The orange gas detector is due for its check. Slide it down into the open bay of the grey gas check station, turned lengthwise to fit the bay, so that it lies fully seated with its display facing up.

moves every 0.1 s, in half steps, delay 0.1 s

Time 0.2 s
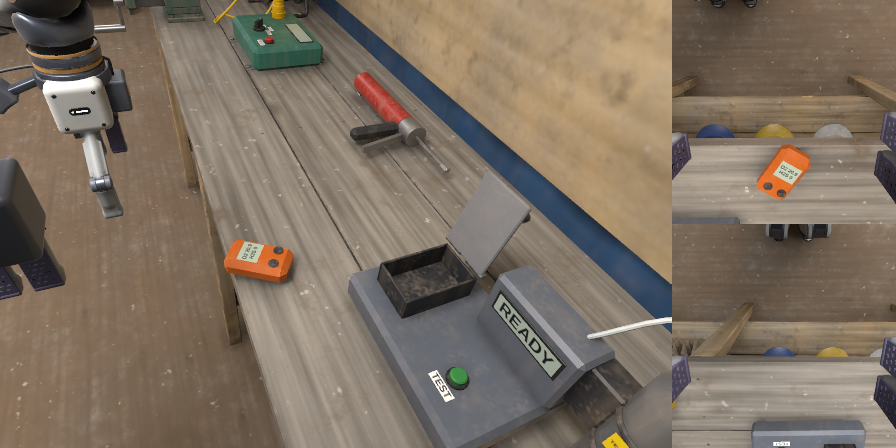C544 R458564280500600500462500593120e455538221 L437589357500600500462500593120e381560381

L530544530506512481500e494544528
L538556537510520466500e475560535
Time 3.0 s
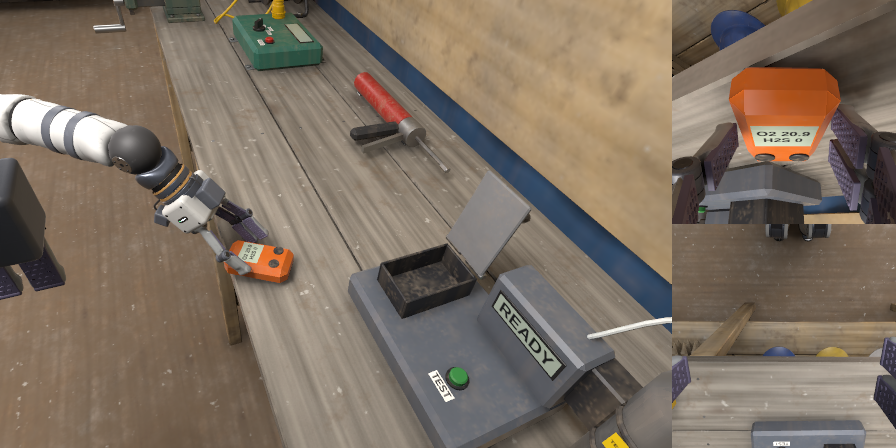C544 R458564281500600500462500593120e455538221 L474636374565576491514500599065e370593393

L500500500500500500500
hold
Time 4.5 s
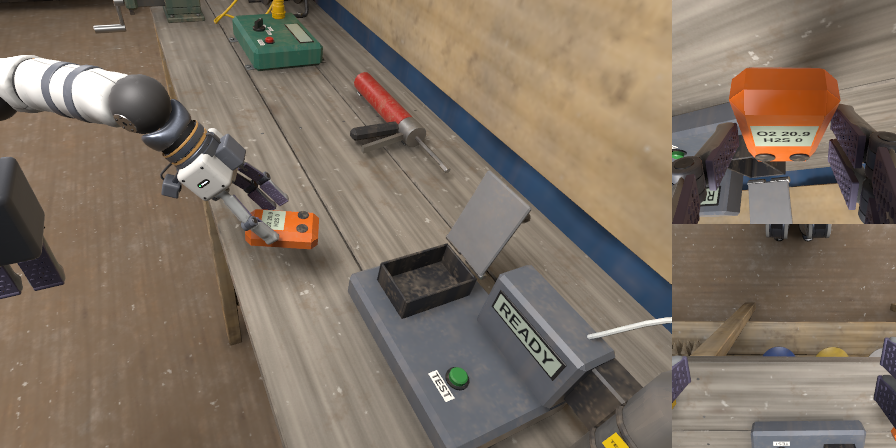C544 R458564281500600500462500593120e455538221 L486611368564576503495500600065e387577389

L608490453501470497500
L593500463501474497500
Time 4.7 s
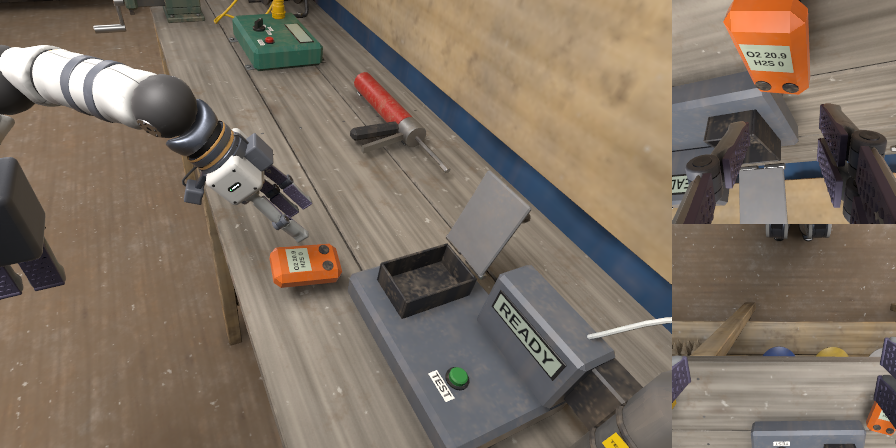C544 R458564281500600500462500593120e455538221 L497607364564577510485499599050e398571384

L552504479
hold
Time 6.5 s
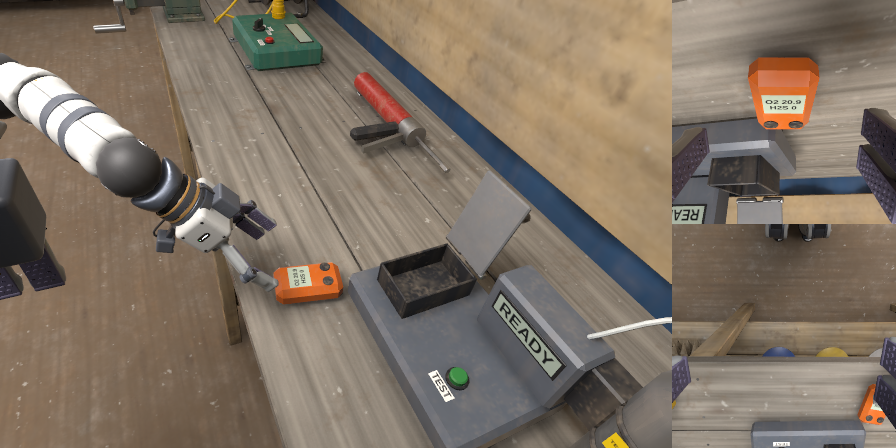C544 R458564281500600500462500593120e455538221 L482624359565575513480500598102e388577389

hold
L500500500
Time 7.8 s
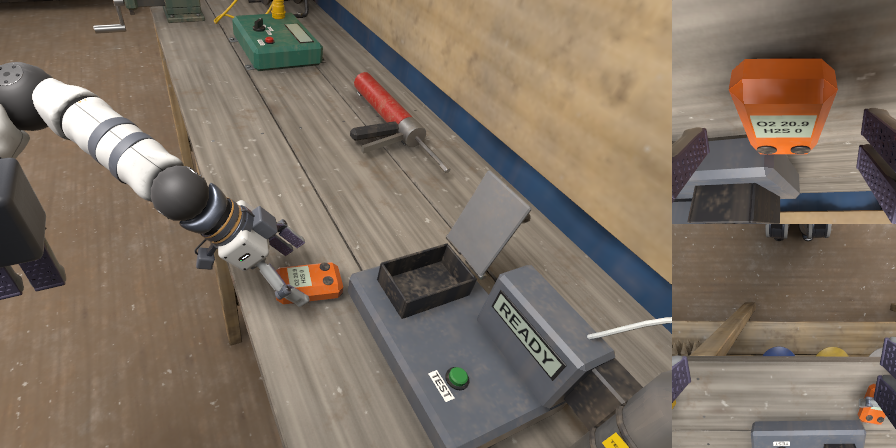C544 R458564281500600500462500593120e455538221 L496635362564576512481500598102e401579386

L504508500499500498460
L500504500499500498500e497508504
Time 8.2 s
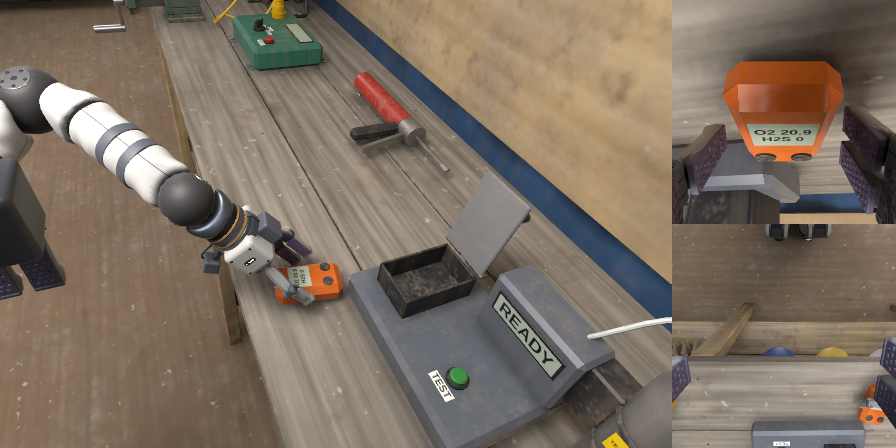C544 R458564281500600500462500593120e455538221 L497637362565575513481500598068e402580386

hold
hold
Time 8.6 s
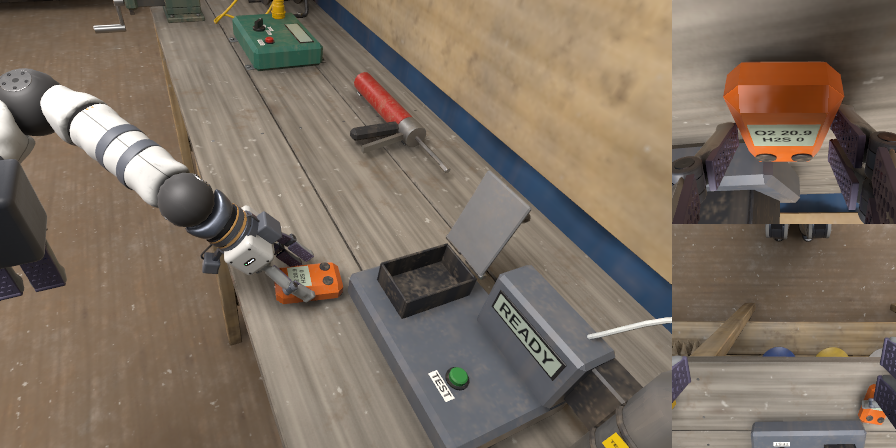C544 R458564280500600500462500593120e455539221 L497637362565575513481500598064e402581386

hold
L500488500
L500472500
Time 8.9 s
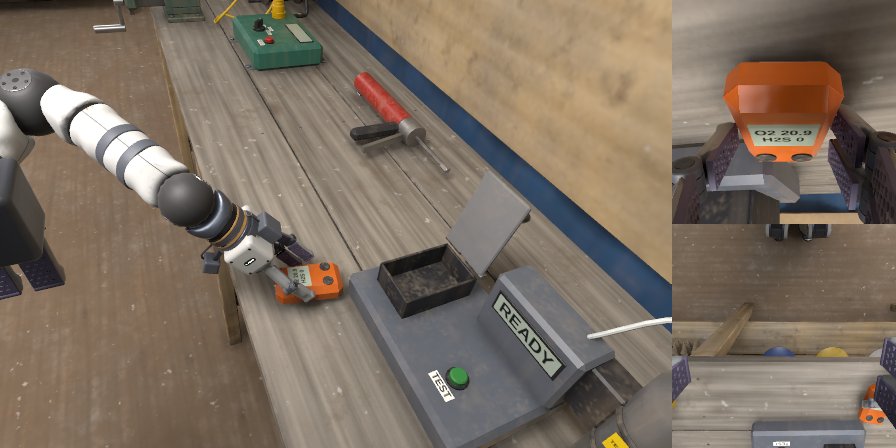C544 R458564281500600500462500593120e455539221 L497637362565575513481500598064e402581386

L502450499
L504434498500496500500
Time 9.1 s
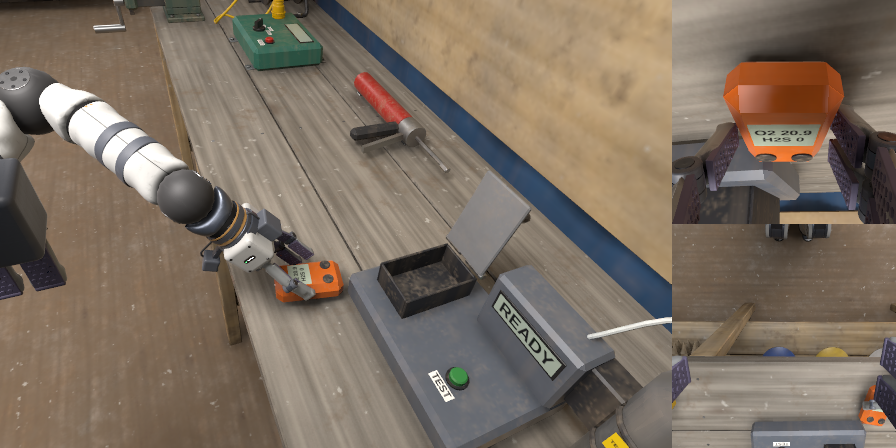C544 R458564281500600500462500593120e455539221 L497635362564576512481500598064e401580386

L505420497500492500500
L512410496500490500500
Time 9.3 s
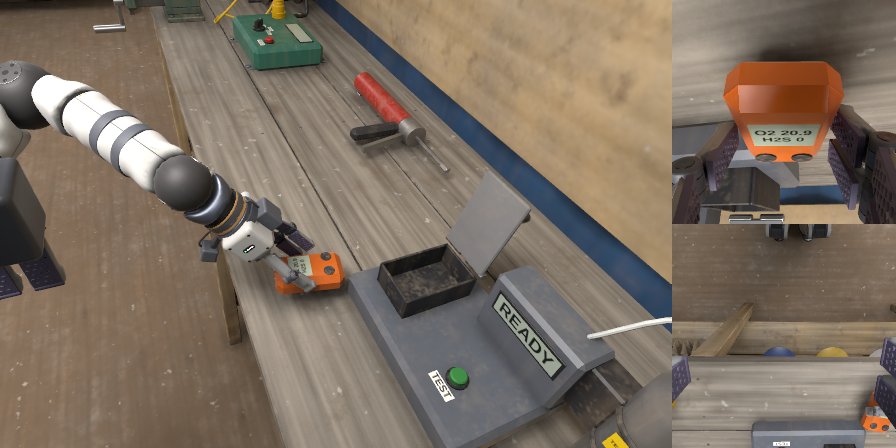C544 R458564281500600500462500593120e455539221 L497628362564576513480500598064e401577385

L531412491502490499500
L554422482502488499500
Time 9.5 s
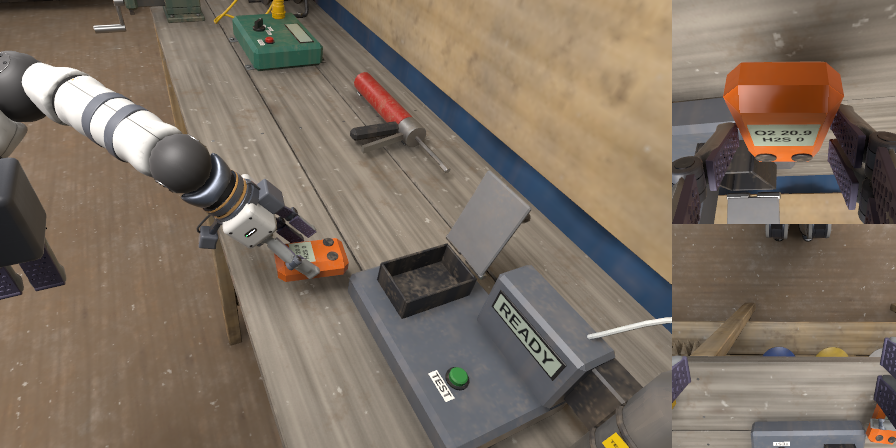C544 R458564281500600500462500593120e455539221 L499617361563576516476500597064e403571382

L579448474502486499500
L592472470501486497500
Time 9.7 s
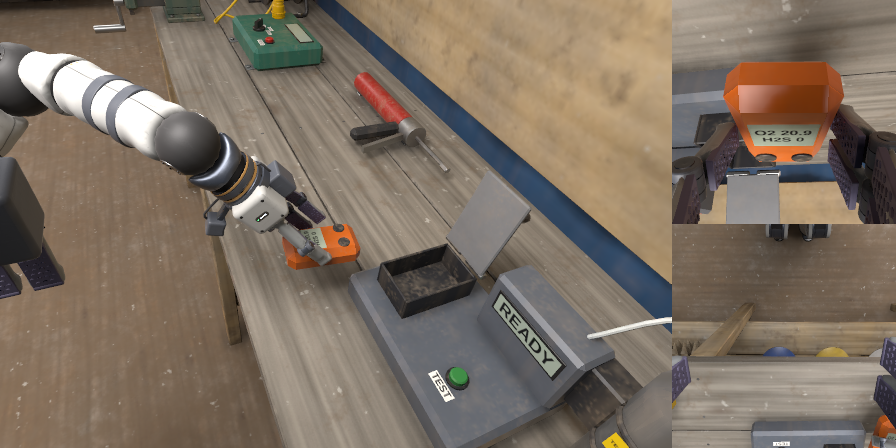C544 R458564281500600500462500593120e455539221 L505610359562576519471500596064e410567376

L600494473501488497500
L603502478500488496500
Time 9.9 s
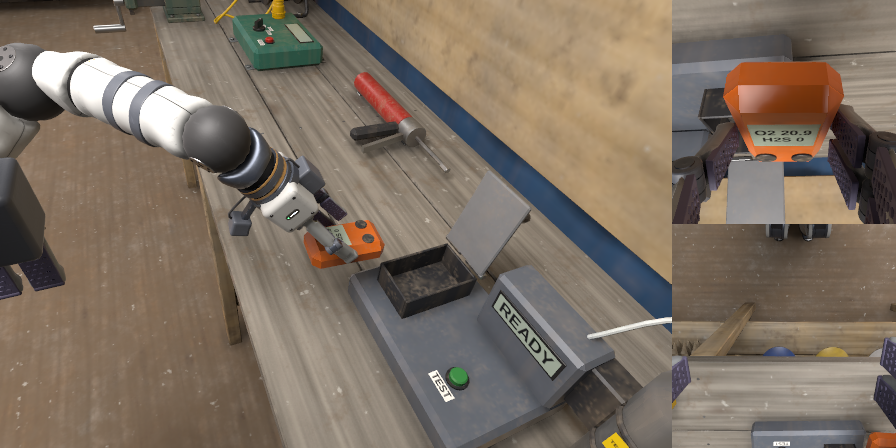C544 R458564281500600500462500593120e455539221 L514608356561576522467500594064e420567368

L598510487500490496500
L589512491500492496500
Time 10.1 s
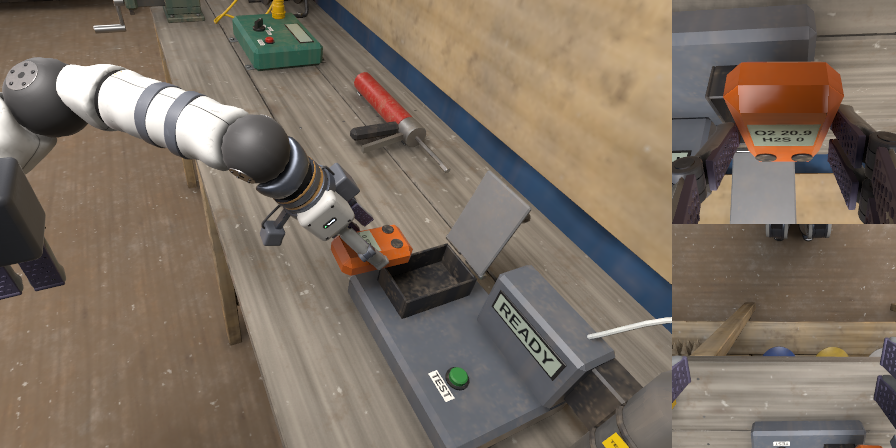C544 R458564281500600500462500593120e455539221 L522608355560577523464500593064e424568364

L573510499503494496500
L557508503
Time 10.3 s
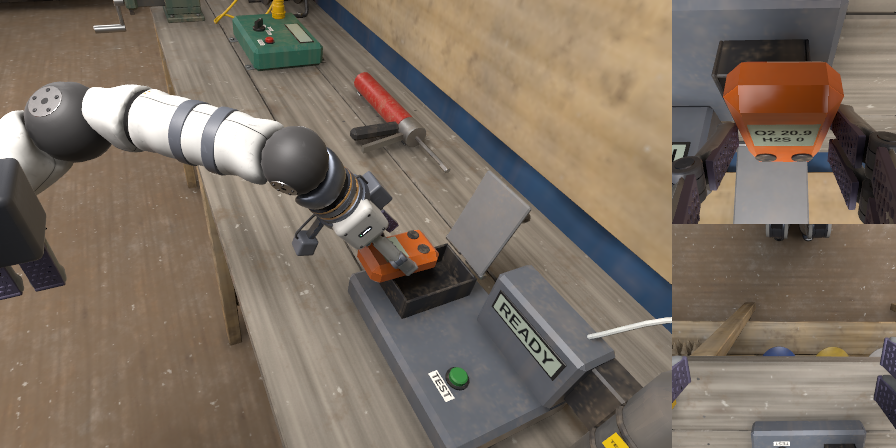C544 R458564281500600500462500593120e455539221 L533610353560576525461501592064e435573353

L542508504
L527506505
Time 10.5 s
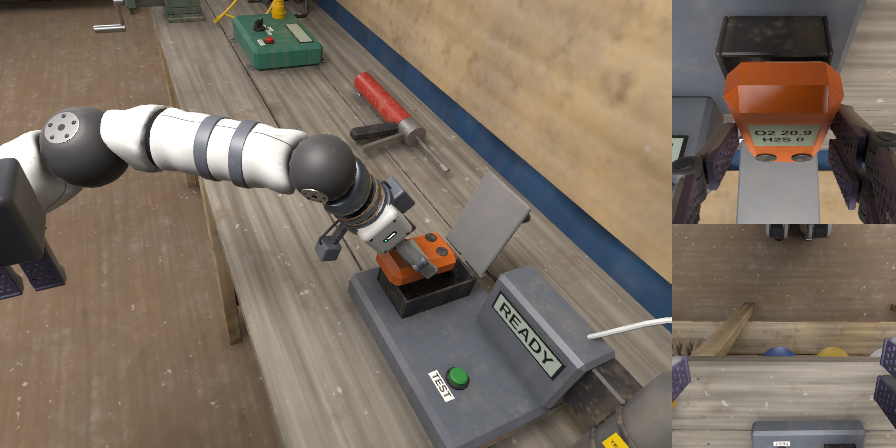C544 R458564280500600500462500593120e455539221 L538610354559576526460500592064e437574351

L515504504
hold
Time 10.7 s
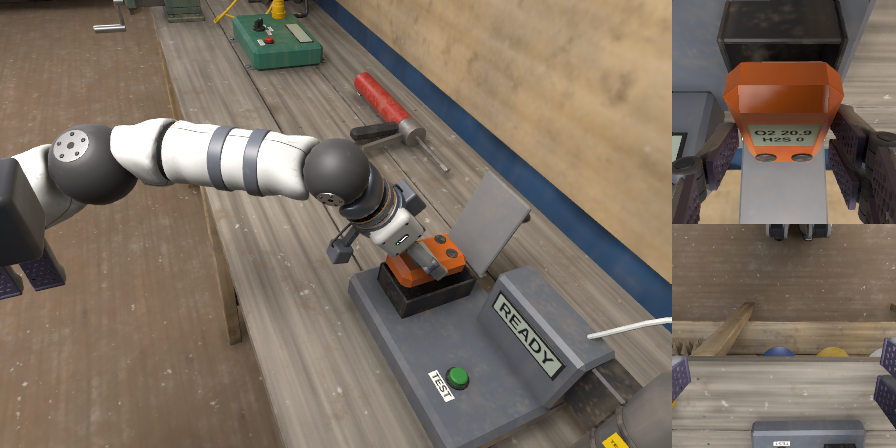C544 R458564281500600500462500593120e455539221 L541611354560576526460500592064e440577347

hold
L498500501
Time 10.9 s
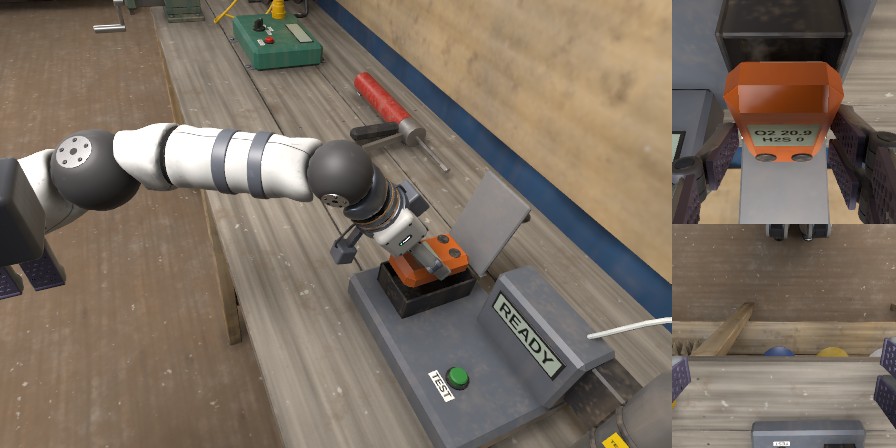C544 R458564281500600500462500593120e455539221 L541611354560575526460500592064e440577346

hold
hold
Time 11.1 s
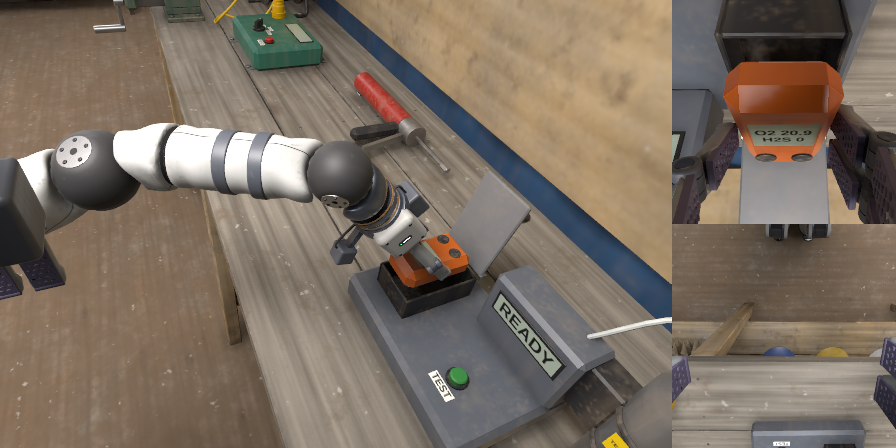C544 R458564281500600500462500593120e455539221 L541611354560575526460500592064e440577347

L501500502
L504502503
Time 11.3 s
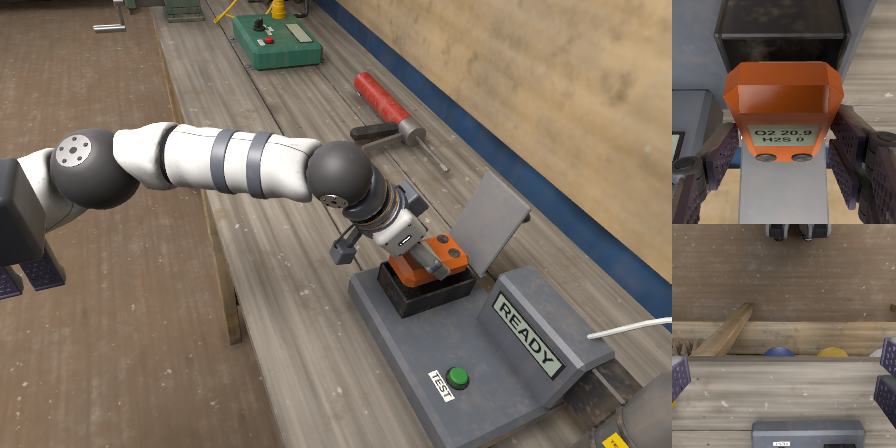C544 R458564281500600500462500593120e455539221 L541611354560575526460500592064e440577347

L505504502
L507504501
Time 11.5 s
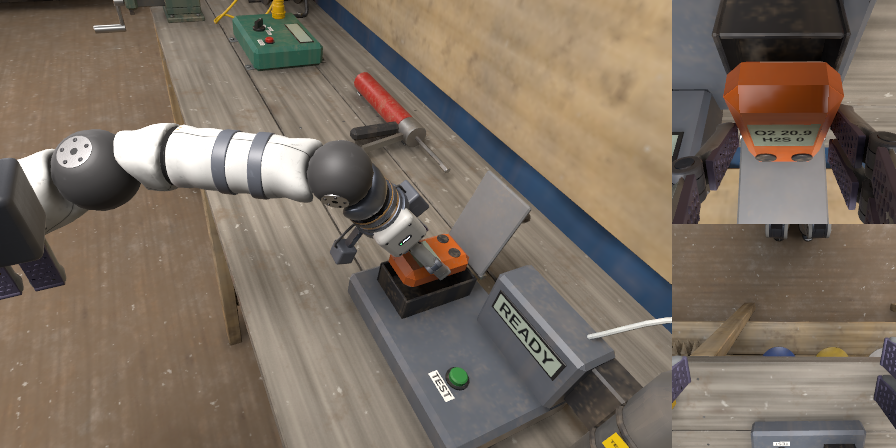C544 R458564281500600500462500593120e455539221 L542612354560576526460500592064e441578346

L505506502
L504506500
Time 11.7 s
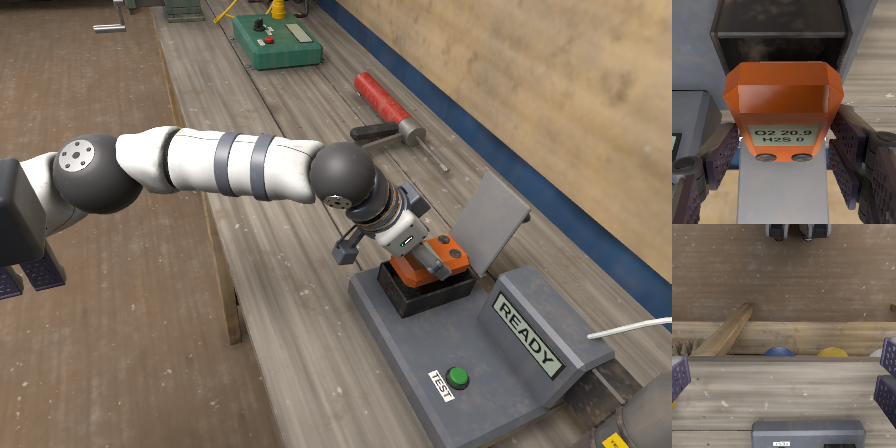C544 R458564281500600500462500593120e455539221 L542612355560576526460500592064e441579345

L503508501
L500508500
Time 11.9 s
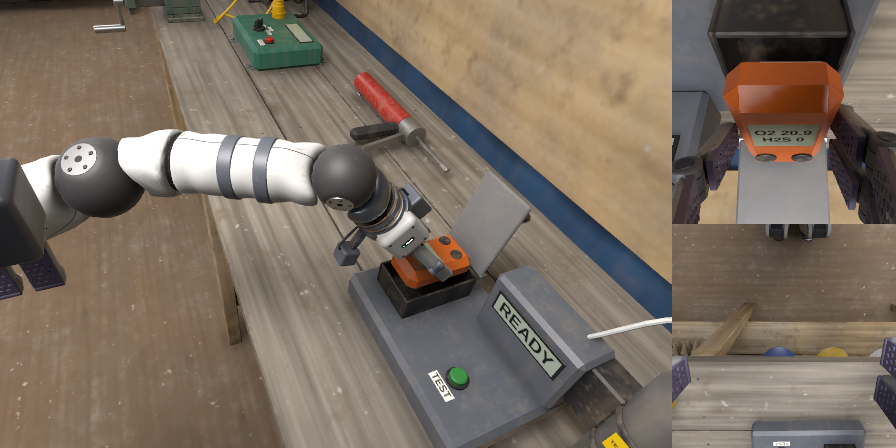C544 R458564281500600500462500593120e455539221 L543613355560575526460500592064e441579345

L500508500
L500508500
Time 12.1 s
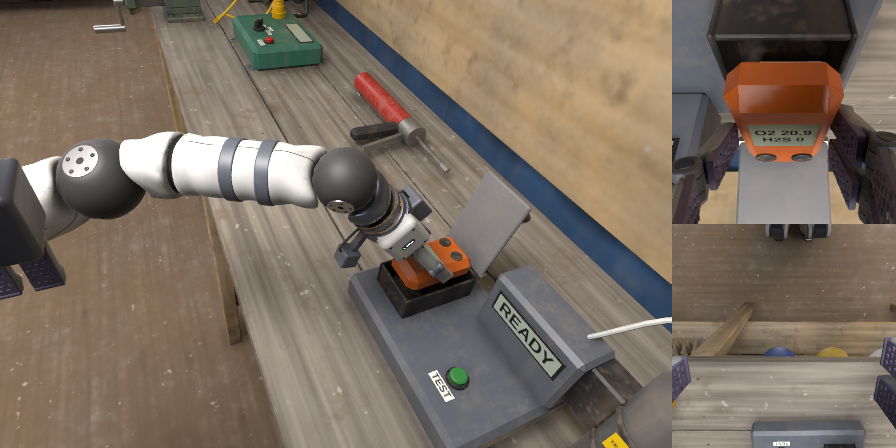C544 R458564281500600500462500593120e455539221 L543614355560575526460500592064e441579346

L500508500
L498508501
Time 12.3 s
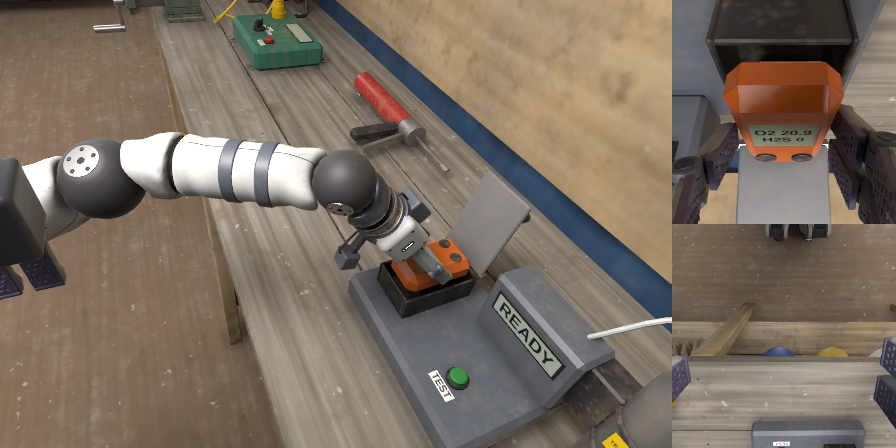C544 R458564281500600500462500593120e455539221 L543615355560575526460500592064e441580346

L498506501
L500506500
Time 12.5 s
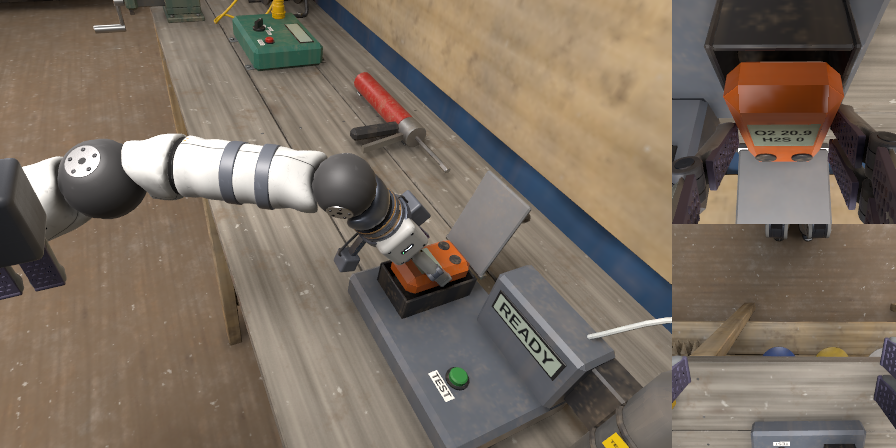C544 R458564281500600500462500593120e455539221 L543616355560575526460500592064e441580346

L500504500
L500502500
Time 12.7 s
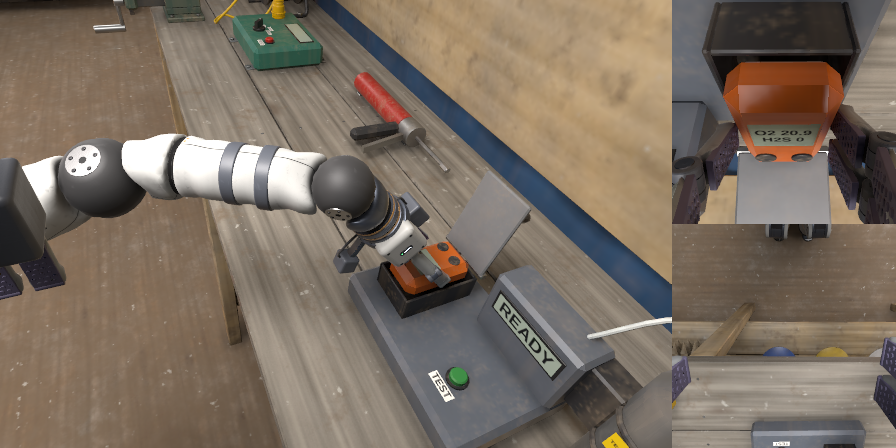C544 R458564281500600500462500593120e455539221 L543617355560575526460500592064e441580346

hold
hold
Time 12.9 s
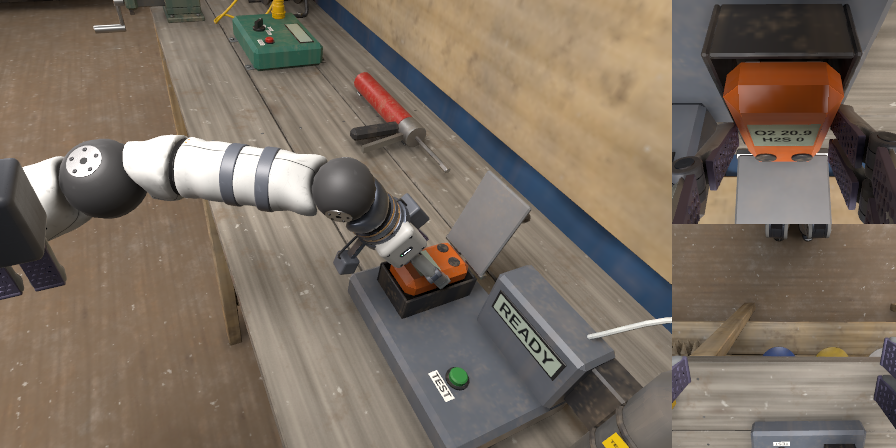C544 R458564281500600500462500593120e455539221 L543617355560575526460500592064e441580347

L500500500500500500510
hold
L499498498500500500513
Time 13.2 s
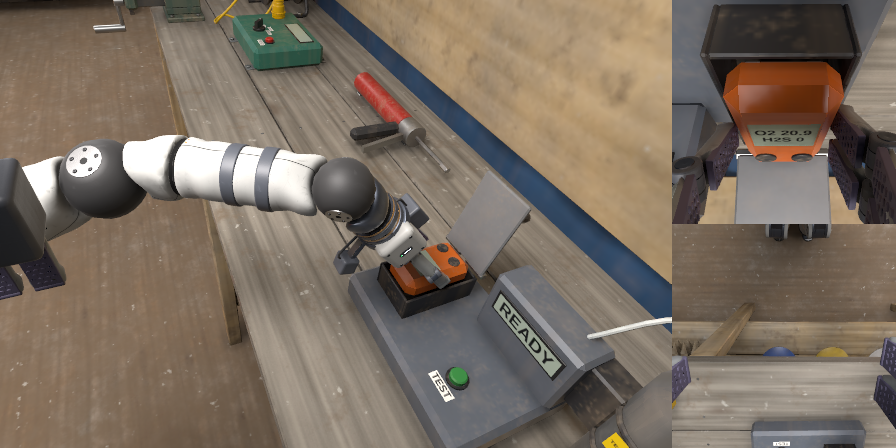C544 R458564281500600500462500593120e455539221 L543617355560576526460500592064e441580346

L499498498
hold
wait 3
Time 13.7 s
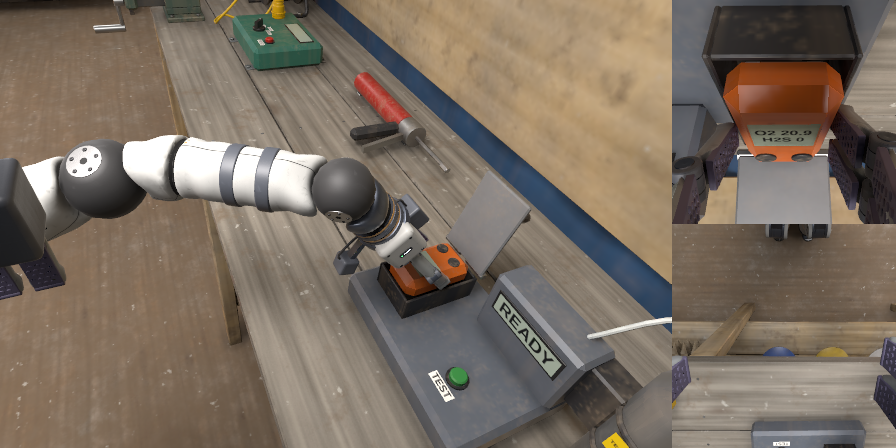C544 R458564281500600500462500593120e455539221 L543617355560576526460500592064e441580346

hold
hold
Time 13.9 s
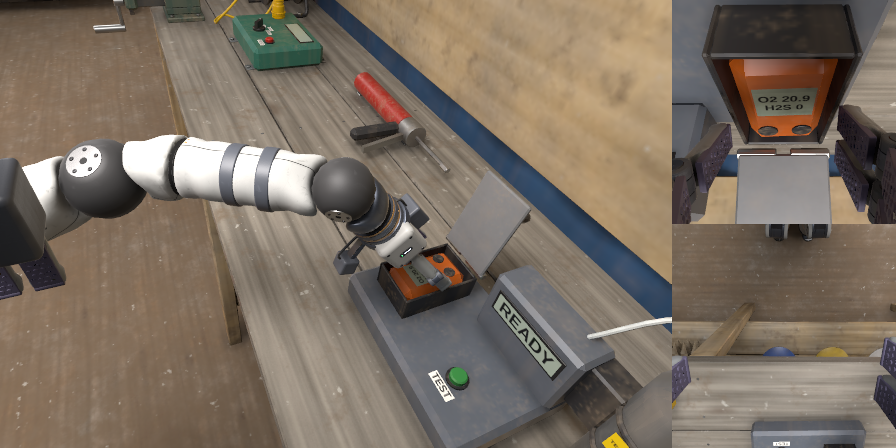C544 R458564280500600500462500593120e455539221 L543617355560575526460500592078e441580346

L495492498500500500507
L487478495
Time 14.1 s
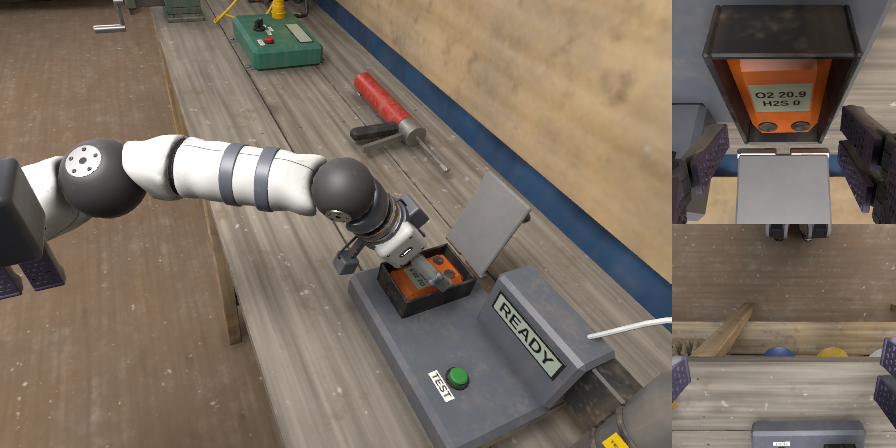C544 R458564281500600500462500593120e455539221 L543617355560575526460500592078e441580347

L475460490
L460446482
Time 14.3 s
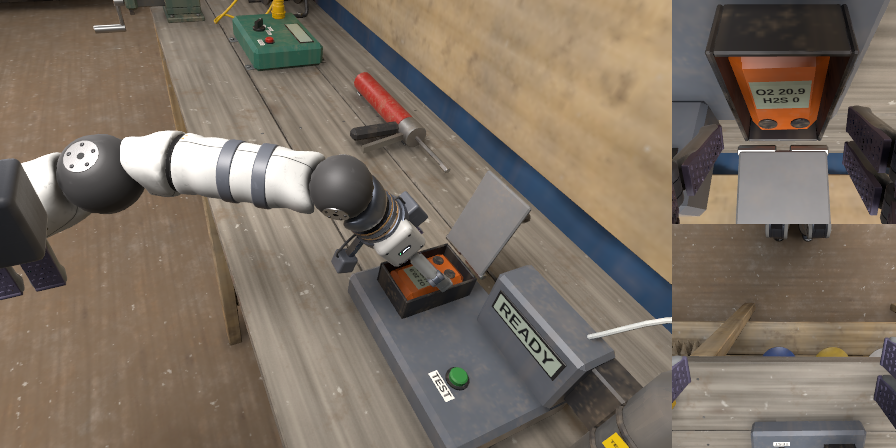C544 R458564281500600500462500593120e455539221 L541614354560575527460500592085e439577349

L446438477
L440438474
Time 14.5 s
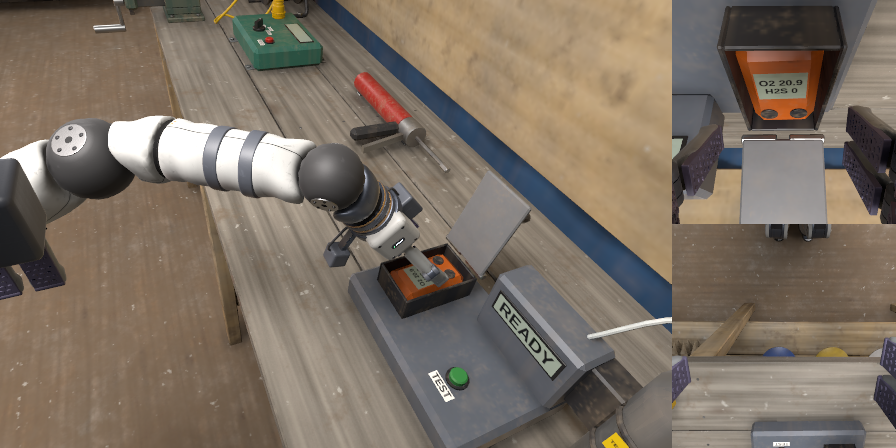C544 R458564281500600500462500593120e455539221 L538610353560575527460500592085e437574350

L443448475
L452460479
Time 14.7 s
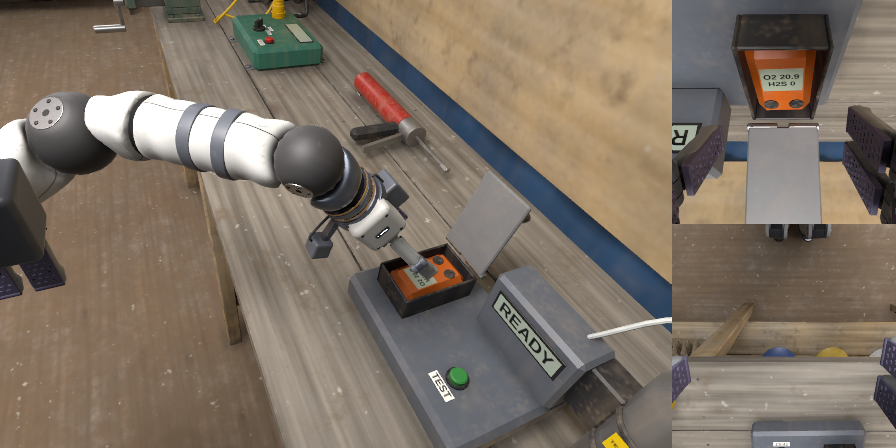C544 R458564281500600500462500593120e455539221 L531602349561575527460500592085e431566355

L466474486
L483486493
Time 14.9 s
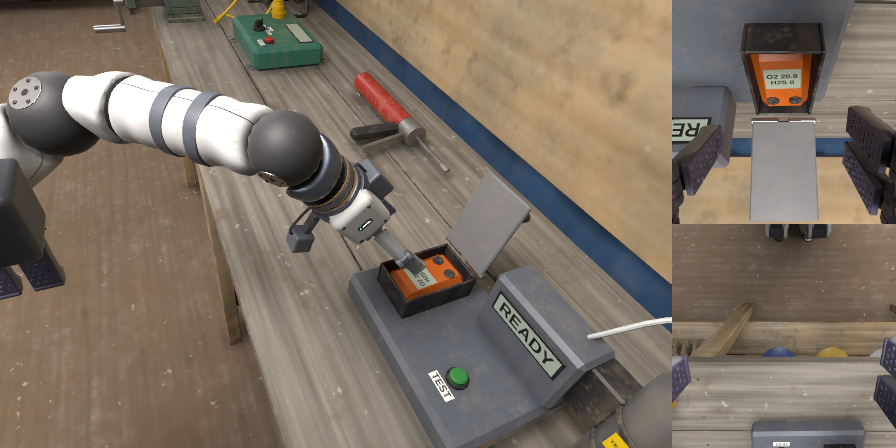C544 R458564280500600500462500593120e455539221 L527599348561575527460500592084e429565355

hold
hold
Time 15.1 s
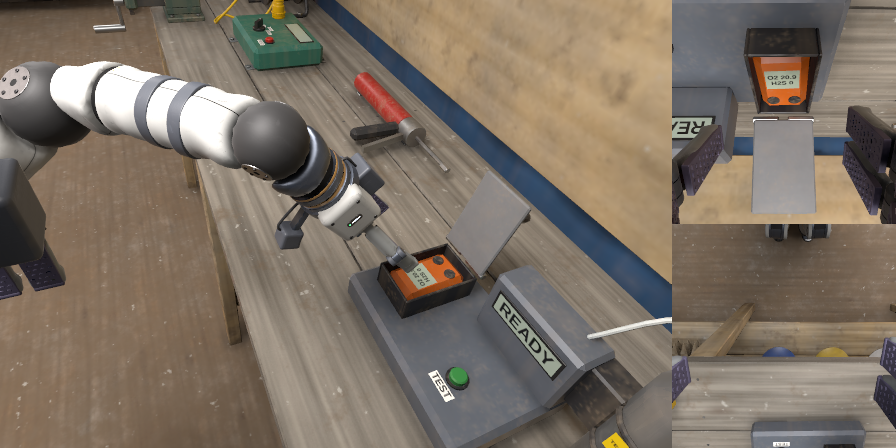C544 R458564281500600500462500593120e455539221 L525597347561575527460500592084e428563356

hold
hold
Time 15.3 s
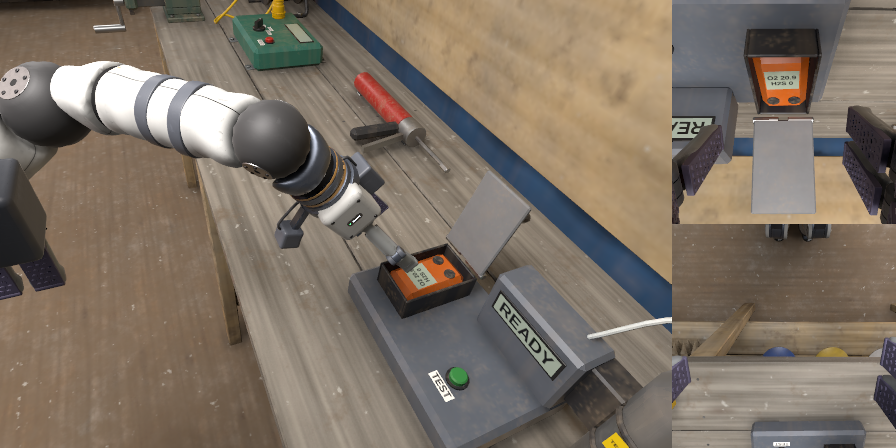C544 R458564281500600500462500593120e455539221 L525598347560575526460500592084e428563356

hold
hold
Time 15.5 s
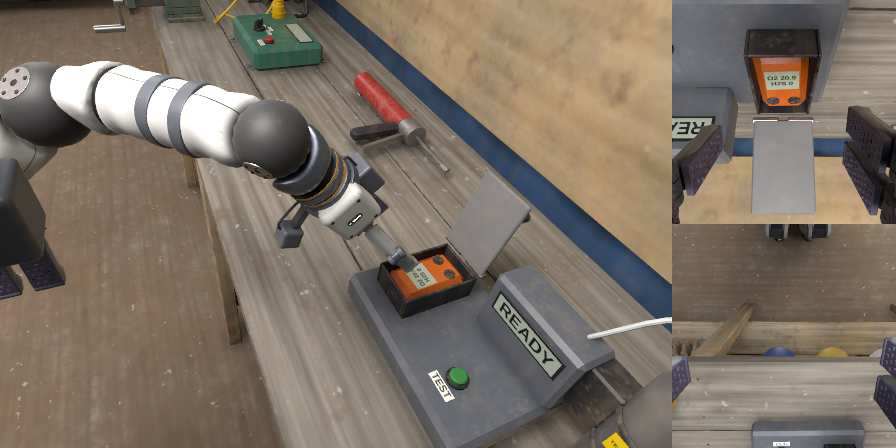C544 R458564281500600500462500593120e455539221 L525597347560575526460500592085e428563356

hold
hold
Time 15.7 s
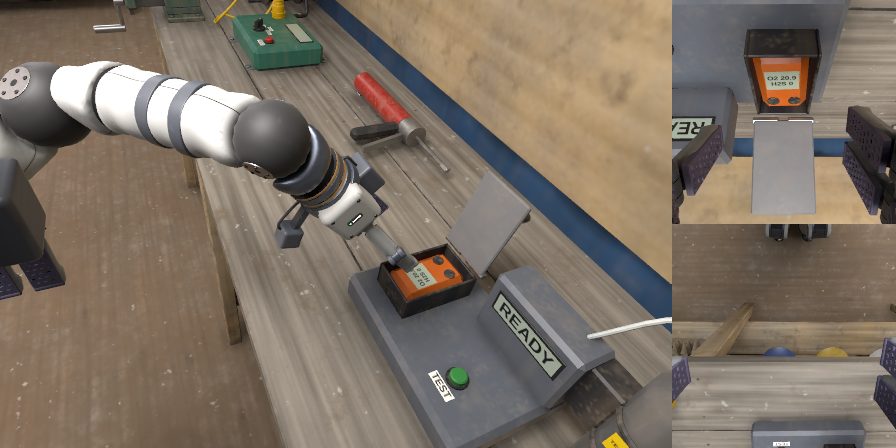C544 R458564281500600500462500593120e455539221 L525598347560575526460500592085e428563356

hold
hold
